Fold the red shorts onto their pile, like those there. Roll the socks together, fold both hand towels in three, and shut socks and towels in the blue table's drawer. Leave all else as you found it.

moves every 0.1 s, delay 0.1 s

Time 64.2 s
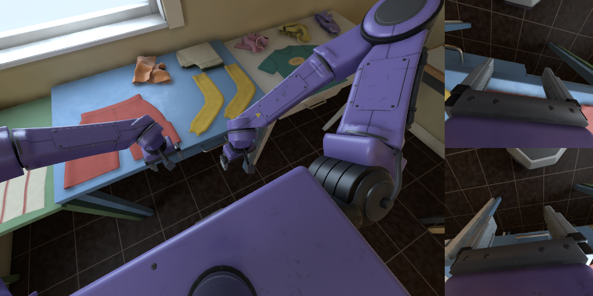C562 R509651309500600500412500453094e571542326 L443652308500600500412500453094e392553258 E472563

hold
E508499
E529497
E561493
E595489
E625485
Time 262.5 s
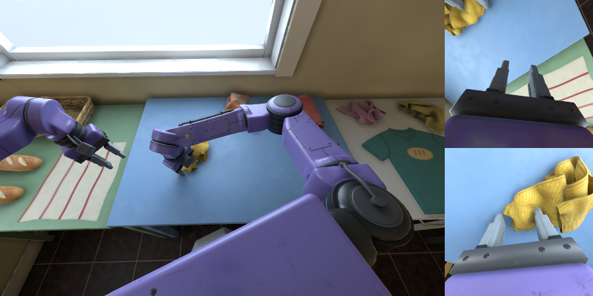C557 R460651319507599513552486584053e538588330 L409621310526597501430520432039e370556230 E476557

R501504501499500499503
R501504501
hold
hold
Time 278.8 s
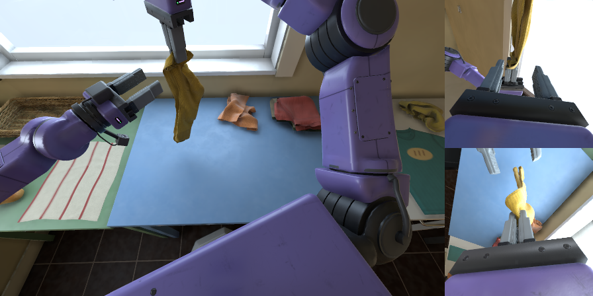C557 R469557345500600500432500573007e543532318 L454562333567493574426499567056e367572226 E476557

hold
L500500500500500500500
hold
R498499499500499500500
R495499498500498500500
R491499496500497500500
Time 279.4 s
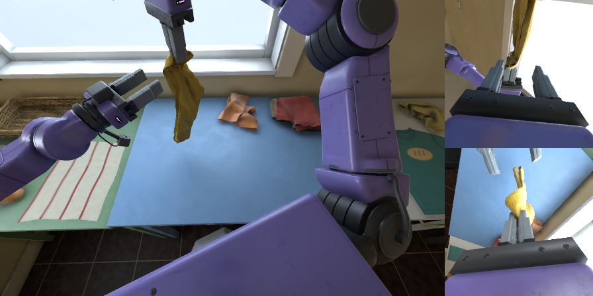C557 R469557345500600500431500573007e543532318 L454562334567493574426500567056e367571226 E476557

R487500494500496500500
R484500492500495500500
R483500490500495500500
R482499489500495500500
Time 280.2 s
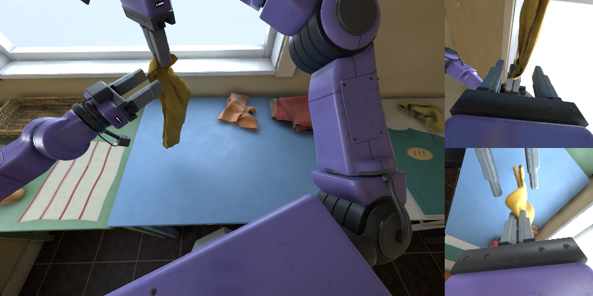C557 R460557340500600500426500567007e535531316 L454562334567493574426500567056e367571226 E476557

R485500485
R487500485
R488500485
R490500486
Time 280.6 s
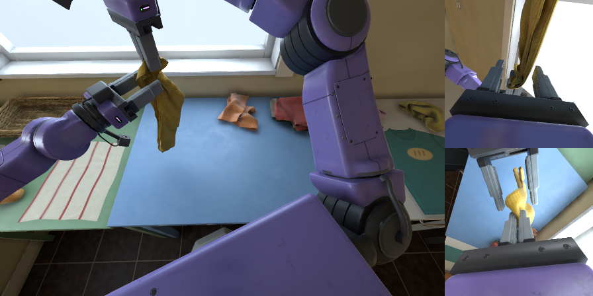C557 R455557335500600500425500567007e531531314 L454562334567493574426500567056e367571226 E476557

R492500489
R495500492
R498500496
hold
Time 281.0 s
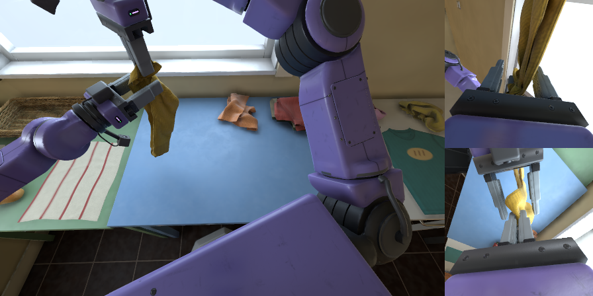C557 R452557332500600500425500566007e529531314 L454562334567493574426500567056e367571226 E476557

hold
hold
hold
hold
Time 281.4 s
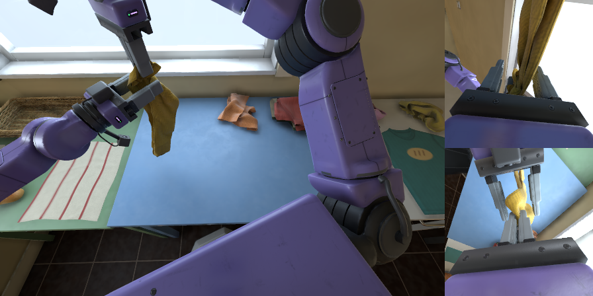C557 R452557331500600500425500566007e529531314 L454562334567493574426500567056e367571226 E476557

L500499499500500500489
hold
hold
L500500500
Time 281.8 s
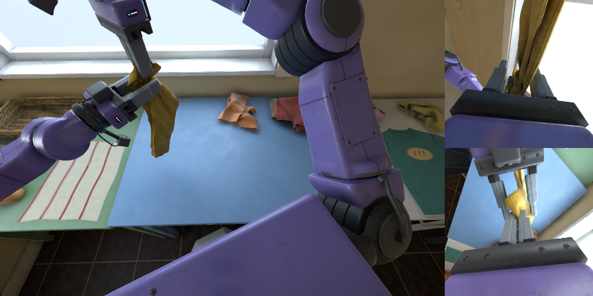C557 R452557331500600500425500566007e530531314 L454562333567493574426500567045e367571225 E476557

L500500500500500500488
hold
hold
L500500500500500500489
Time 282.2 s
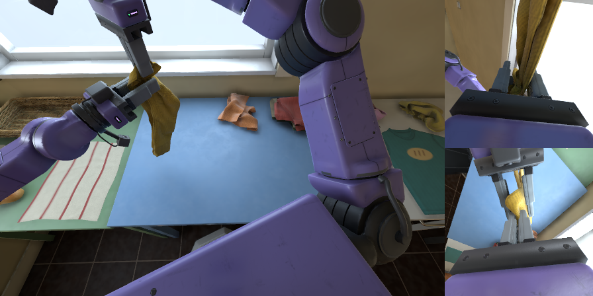C557 R452557331500600500425500567007e530531314 L454562333567493574426500567033e367571225 E476557

hold
hold
hold
L501500500500500500490
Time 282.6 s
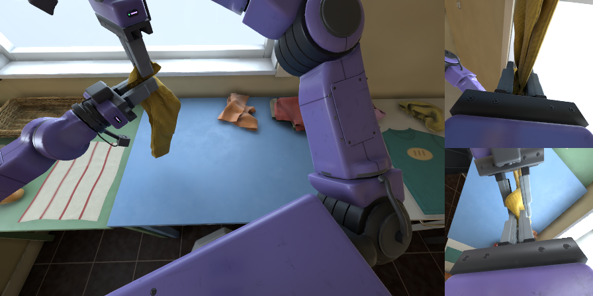C557 R453557331500600500425500566007e529531314 L454562333567493574426500567022e367572225 E476557

hold
L500499500500500500497
hold
L500500500500500500494
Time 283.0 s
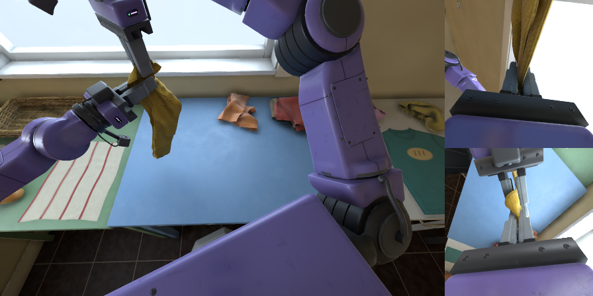C557 R453557332500600500425500566007e529531314 L454562333567493574426501567012e367571225 E476557

L500500500500500500494
L500500500500500500495
L500500500500500500495
L500500500500500500495
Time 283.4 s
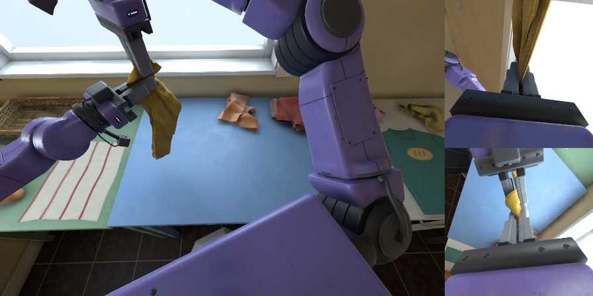C557 R453557331500600500425500566008e529531314 L454562333567493574426500567010e367572225 E476557

hold
hold
hold
R500500500500500500510
R500500500500500500509
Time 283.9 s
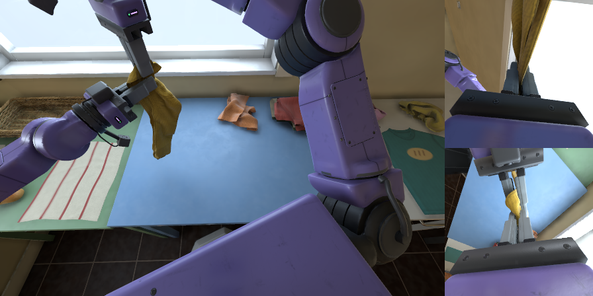C557 R453557331500600500425500566008e529531314 L454562333567493574426500567010e367572226 E476557

hold
hold
R500500500500500500517
hold
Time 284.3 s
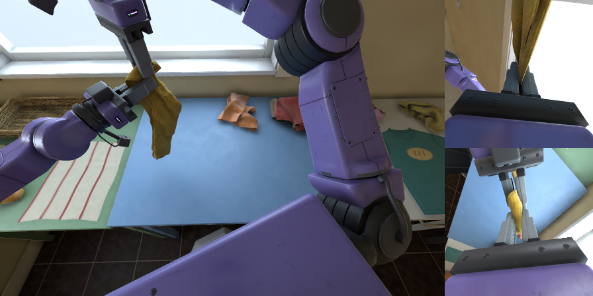C557 R452557331500600500425500566019e529531314 L454562333567493574426501567010e367572226 E476557

hold
hold
R500499500500500500504
R500495500
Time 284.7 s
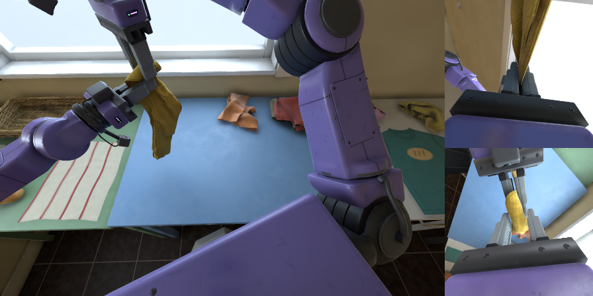C557 R452557331500600500425500566038e529531314 L454562333567493574426500567010e367572226 E476557

R500489499500500501508
R500482499
R501476499501500500511
R501474501
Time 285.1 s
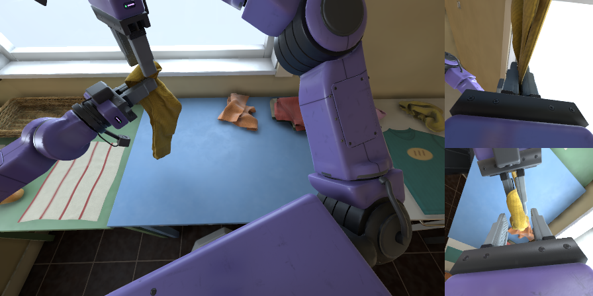C557 R452552331499600500425500567057e528528312 L454562333567493574426500567010e367572226 E476557

R502474502500500500512
R506476506500500500500
R510477511500500500512 L500500500501500501500
R516479518 L500500501504500505500
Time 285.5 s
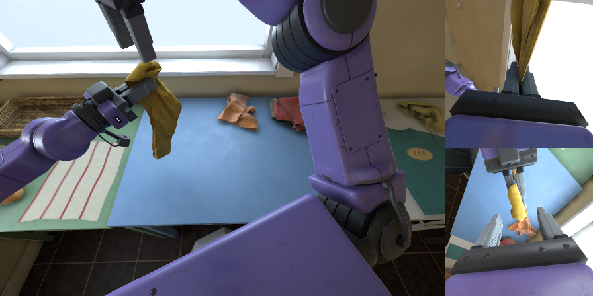C557 R453545332500600500425500566080e526525308 L454562333567493574426500567010e367572226 E476557

R520481522500500500509 L500500501509499510500
R523485525 L500499500516498518500
R524489526500500500504 L500500500523498525500e500501500
R522493523 L500499500528497531500e500504500
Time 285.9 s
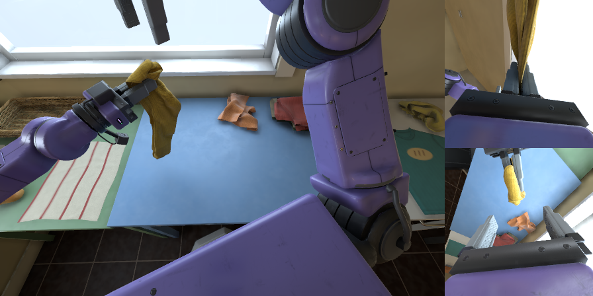C557 R459540339500600500425500566094e526523305 L454562333567493574426484565009e367573226 E476557

R518495519 L500500500532497535500e500508500
R511497512 L499500500534496538500e500506500
L499500500535496539500e501491499
L499500500535496539500e500485498
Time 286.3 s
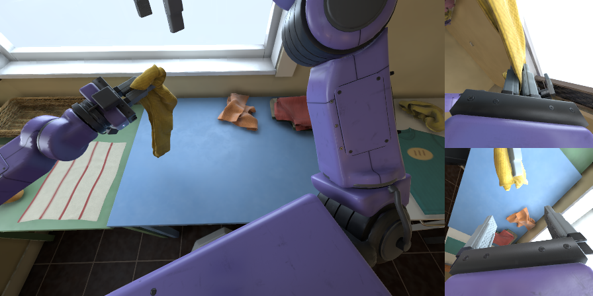C557 R465538345499600500425500567094e527522305 L454562333567493574439437549009e367574226 E476557

L499499500535497539500
L500500500535497539500
L500500500535496539500
L500500500535496539500
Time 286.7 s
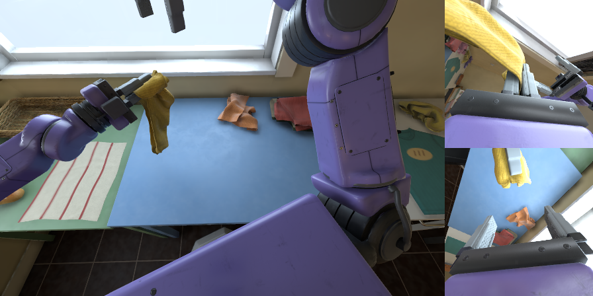C557 R465538345500600500425500567094e528522306 L454562333567493574473405516009e367570225 E476557

L500500500535496539500
L500499500536497539500
L501500500535497539500
R501500500 L501500500535497539500
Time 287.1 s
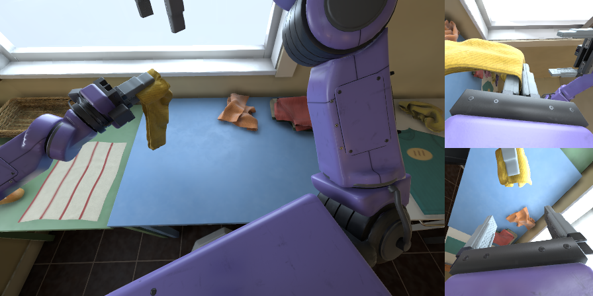C557 R465538345500600500425500567094e528522306 L454562334567493574515404477009e367572226 E476557

L501500499535496539500
L500500499535496539500
L500500499535496539500
L499499500535497539500
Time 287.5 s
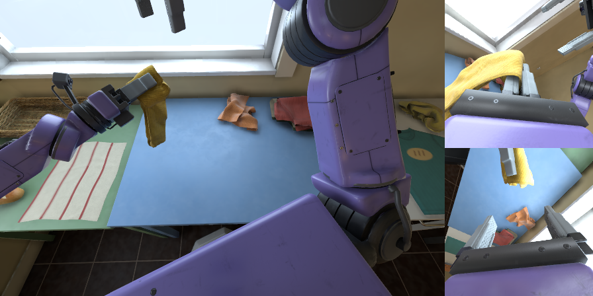C557 R465538345500600500425500567094e528522306 L454563333567494574557440444009e367572226 E476557

L500499500535497539500
L500499500535497539500
L500500500535497539500
L500500500535497539500
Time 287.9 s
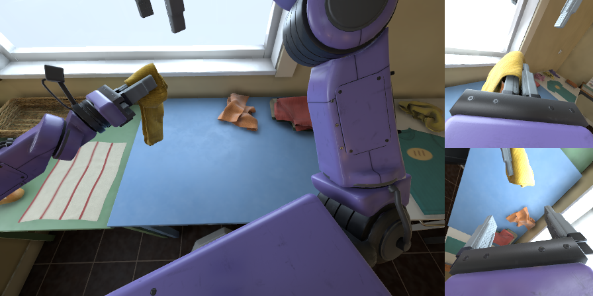C557 R465538345500600500425500567094e528522306 L454562333567494574574494433009e367571225 E476557

L500500500536497539500
L500500500536496539500
L500500500536496538500
L501500500535496538500
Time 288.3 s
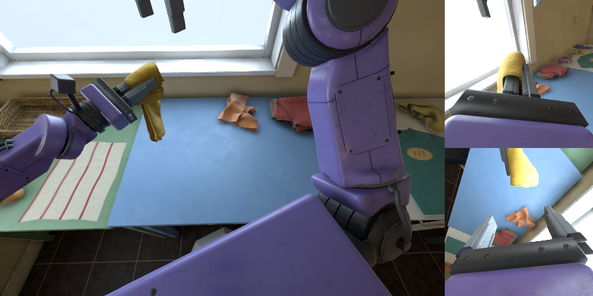C557 R465538345500600500425500567094e528522306 L454562333567494574569543442009e367572226 E476557

L500500500535497539500
L501500500535497539500
L500500500535497539500
L500500500535496539500
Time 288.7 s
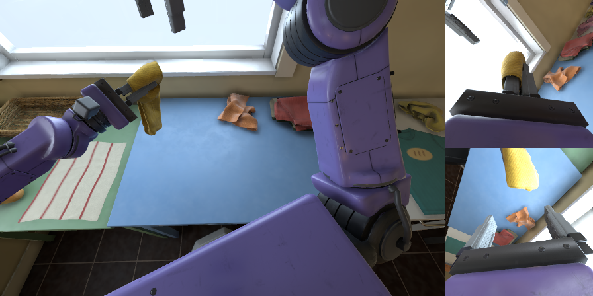C557 R465538345500600500425500567094e528522306 L454563333567493574542585470008e367572226 E476557

L500499500535496538500
L500499500533496537500
L500499500530497533500
L500500500525498528500
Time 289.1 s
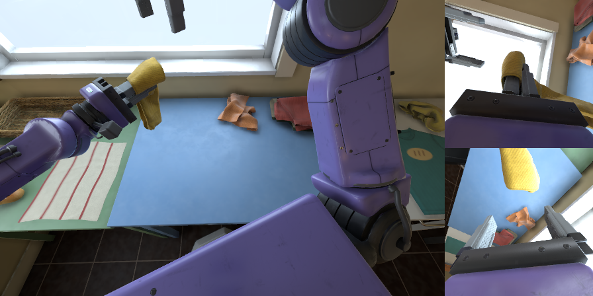C557 R465538345500600500425500567094e528522306 L454562334567493574498599511008e367572226 E476557

L500500500519498521500
L500500500512499513500
hold
hold
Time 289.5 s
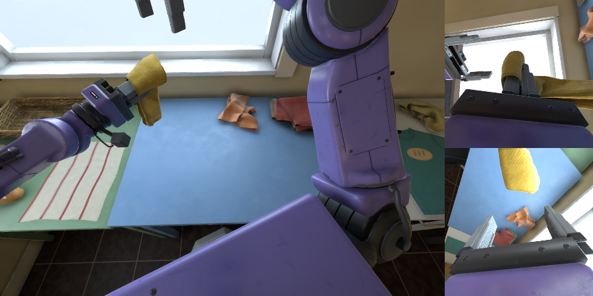C557 R465538345500600500425500567094e528522306 L454562334567493574480594527008e367573226 E476557

hold
hold
hold
hold
hold
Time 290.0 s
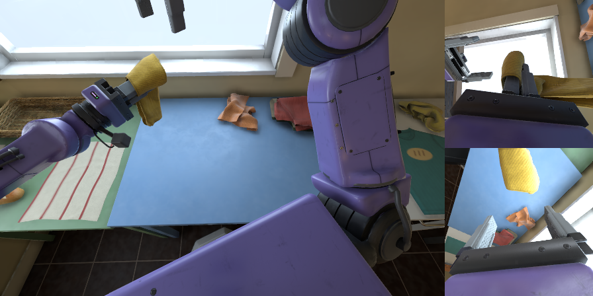C557 R465538345500600500425500567094e528522306 L454562334567493574480594527008e367573226 E476557

hold
L500500499504499505500
L500500499509499510500
L500500499515498518500
L501500500521498523500
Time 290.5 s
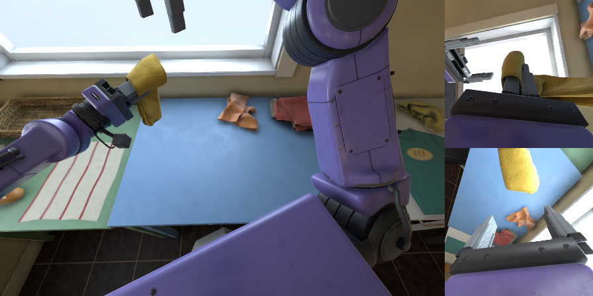C557 R465538345500600500425500567094e528522306 L454563333567493574474591532008e367572225 E476557

L501499500526497529500
L501500500530497533500
L500499500532497535500
L500500500532497536500
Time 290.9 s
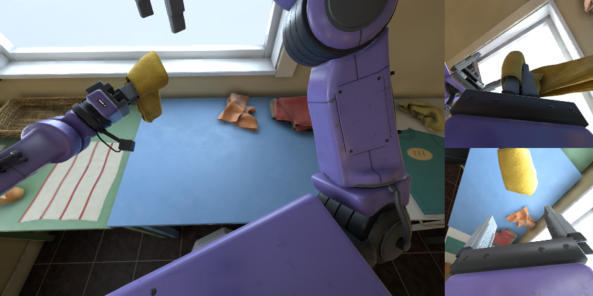C557 R465538345500600500425500567094e528522306 L454562333567493574448567553008e367572226 E476557

L500500500532497536500
L500500500532497536500
L500500500533497536500
L500500500533496536500
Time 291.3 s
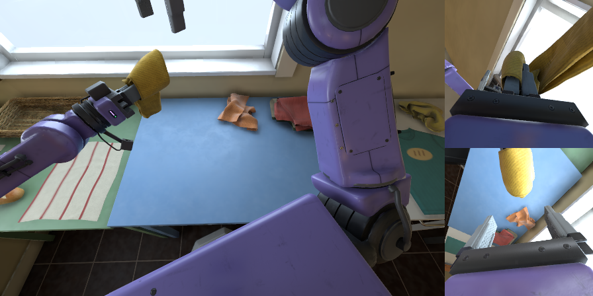C557 R465538345500600500425500567094e528522306 L454562333567493574430526566008e367573226 E476557

L500500500533496536500
L500499500532496536500e500497500
L500499499532497536500
Re498501498 L500500500532497536500e500516501
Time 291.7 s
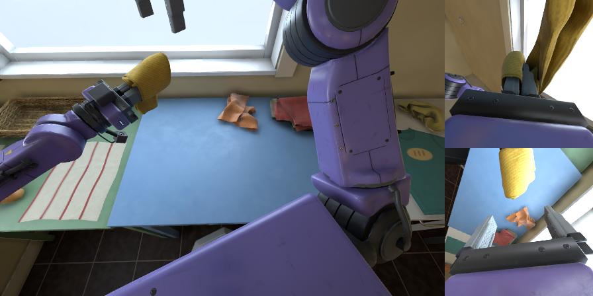C557 R465538345500600500425500567094e528522306 L454562333567493574427473563008e367572226 E476557

L500500500533497536500
L500500500532496536500e500501500
L500500500533497536500e500485498
L500500500532497536500
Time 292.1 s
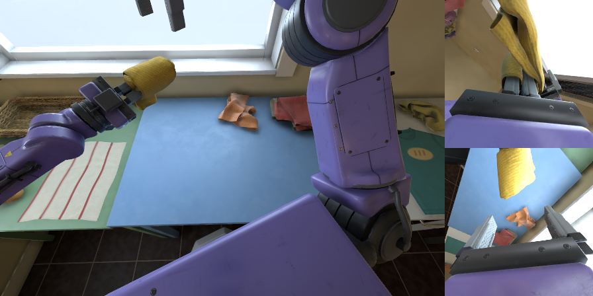C557 R465538345500600500425500567094e528522305 L454562333567493574449423539008e367573226 E476557

L500500500532497536500
L500500500532497536500
L499500500533497536500
L500500500533497536500
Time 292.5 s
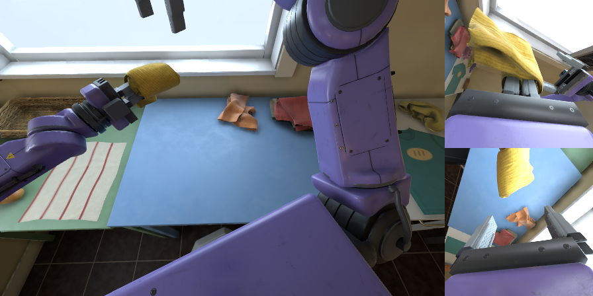C557 R465538345500600500425500567094e528522306 L454563333567493574480403510008e367571226 E476557

L500500500533497535500
L501499499532497535500
L500499499532497535500
L500499500532496536500
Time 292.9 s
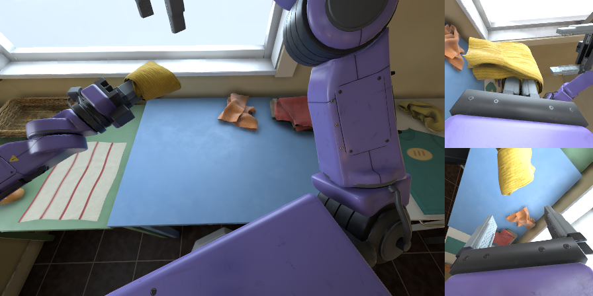C557 R465538345500600500425500567094e528522306 L454563333567493574523407470008e367571226 E476557

L500500500533496536500
L500500500533496536500
L500500500533497536500
L500500500532497536500
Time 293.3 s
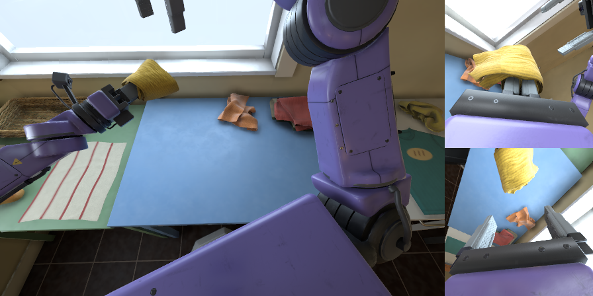C557 R465538345500600500425500567094e528522306 L454562333567493574557440444008e367572226 E476557

L500500500532497536500
L500500500532497536500
L500500500533497536500
L500500500533497536500
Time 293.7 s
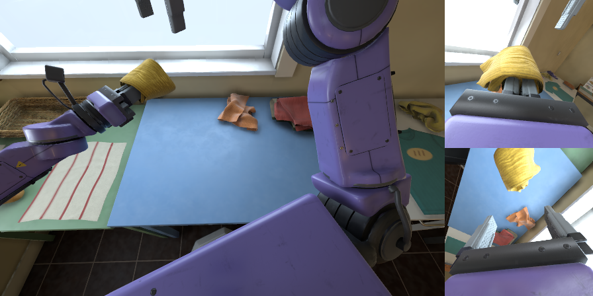C557 R465538345500600500425500567094e528522306 L454562333567494574573489433008e367572226 E476557

L500500500533497536500
L501500500532497536500
L501500500532497536500
L501500500532497535500
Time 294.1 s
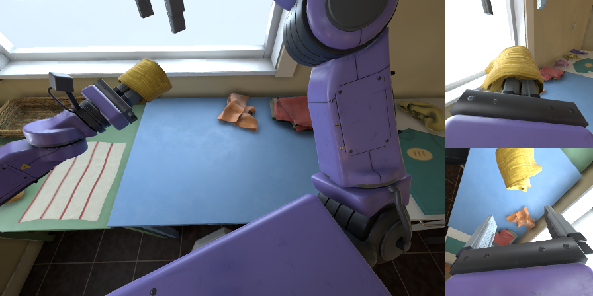C557 R465538345500600500425500567094e528522306 L454563334567494574569541441008e367572226 E476557

L500500499531497533500
L500500499528497531500
L500499499523497526500
L500499500518498520500
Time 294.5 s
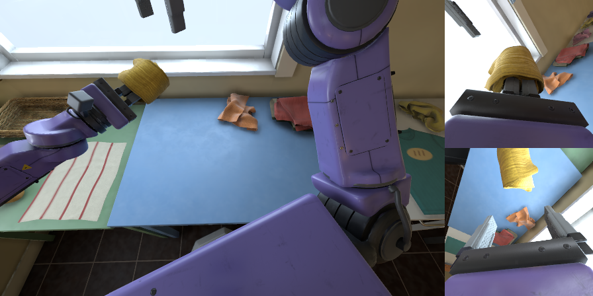C557 R465538345500600500425500567094e528522306 L454563333567493574549579463008e367572225 E476557

L500499500511499512500
L500500500
hold
L500500500501500501500
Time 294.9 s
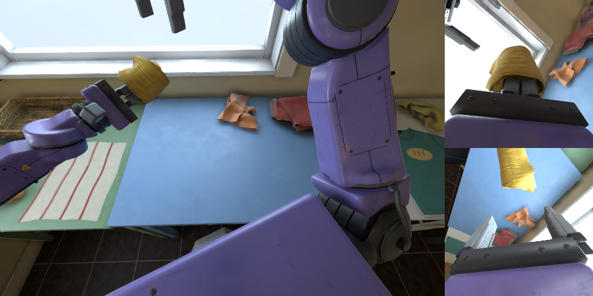C557 R465538345500600500425500567094e528522306 L454562333567493574537589474008e367572226 E476557

hold
hold
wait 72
R501501501499500501500 L500500500494500494500
R502501501498500502500 L500500500487501486500
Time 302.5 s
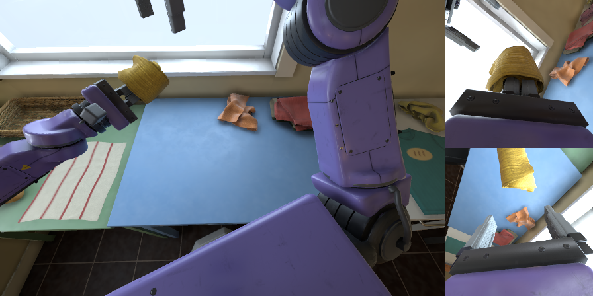C557 R465538345500600500425500567094e528522306 L454562333567493574537589475008e367572226 E476557

R503503503496500504500 L500500500477502475500
R504503504495500505496 L501500500469503466500
R505504505494500506500 L501500500462504457500
R506505506493500506500 L500500500457504451500
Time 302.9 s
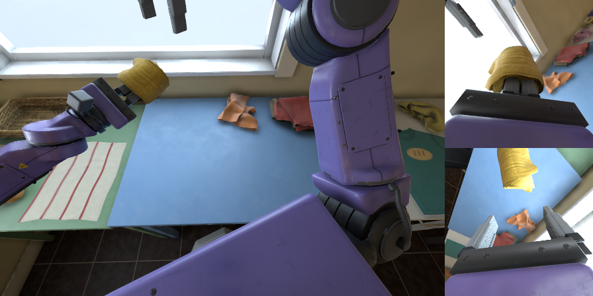C557 R466539347495600495425499567090e531524308 L454563333567494574561561450008e367572226 E476557

R505506506492500507500 L500500500454505448500
R505506506492500507496 L500499500452505447500
R505506506492500507500 L500499500452505447500
R506506506492500507500 L500500500452505447500
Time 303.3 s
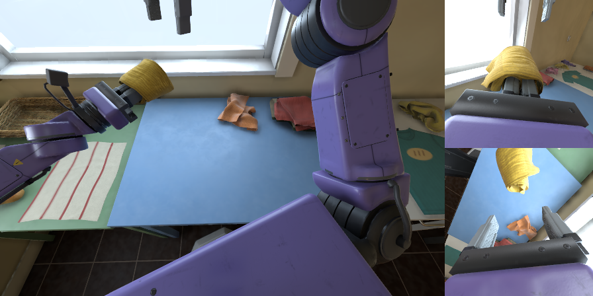C557 R467541348488599488425499567086e534526311 L454562333567493574574498433008e367572226 E476557

R506506505492500507500 L500500500452505447500
R505506505492500507497 L500500500451505446500
R504506505492500507500 L500499500451505446500
R504507505492500507500 L500500500451505446500e502488498
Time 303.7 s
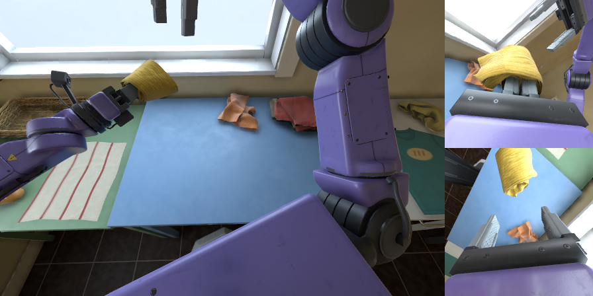C557 R469543350480596478425500567083e538530316 L454562333567493574541421455008e367570225 E476557

R504507504492500508500 L500500500452505447500
R504507504492500508496 L500500500452505447500
R504506504492500508500e510509508 L500499500452505447500e501488499
R504507503492500507500e509516510 L501499500451505447500
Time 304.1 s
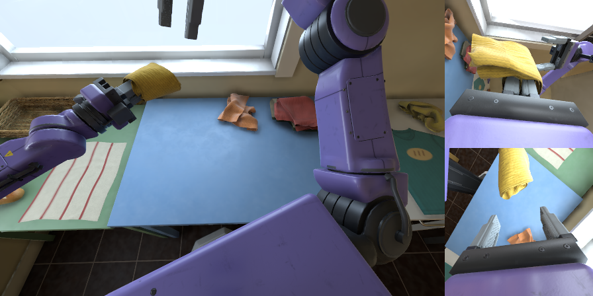C557 R470545352472591470425499567079e542534319 L454563333567493574485401504008e367567225 E476557

R503507503492500507500e509517511 L500500500451505446500e501491499
R503507502492500507497 L500500499451505446500
R503507503492500507500 L500500500452505446500e501495499
R502507502492500507500 L500500500452505446500e501497499
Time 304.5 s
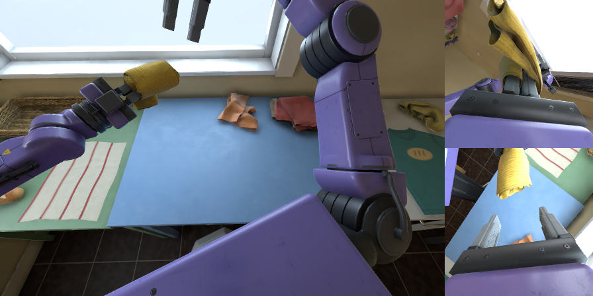C557 R471547352466587463425499567076e544537322 L454562333567493574441434546008e368564225 E476557

R502507502492500507500 L500500500452505446500e501499500
R501507501492500507496 L500500500451506446500e501500499
R501508501492500507500 L500499500451506446500
R500508500492500507500 L500499500451506446500
